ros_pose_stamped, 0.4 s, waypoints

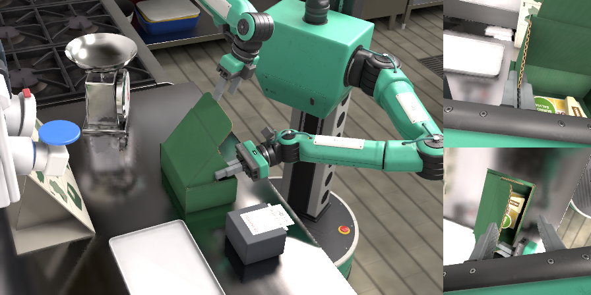R 533 -18 262, 14 -28 -95, -98 8 -17, 58. L 662 60 106, 83 -53 -18, -54 -84 1, 2. Base. Camera 1703 711 1115, -68 -42 -60, -56 83 5
right_pose: {position: {x: 0.5329, y: -0.0175, z: 0.2618}, orientation: {x: 0.663, y: -0.732, z: 0.152, w: 0.041}}
right_gripper: {position: 0.0580}
left_pose: {position: {x: 0.6619, y: 0.0598, z: 0.1064}, orientation: {x: 0.738, y: -0.215, z: 0.613, w: 0.183}}
left_gripper: {position: 0.0020}
base: {forward: 0.0000, left: 0.0000, turn_left: 0.000}

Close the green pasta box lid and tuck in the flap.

right_pose: {position: {x: 0.5865, y: -0.0212, z: 0.2735}, orientation: {x: 0.569, y: -0.819, z: 0.073, w: 0.021}}
right_gripper: {position: 0.0650}
left_pose: {position: {x: 0.6623, y: 0.0599, z: 0.1061}, orientation: {x: 0.737, y: -0.214, z: 0.614, w: 0.183}}
left_gripper: {position: 0.0004}
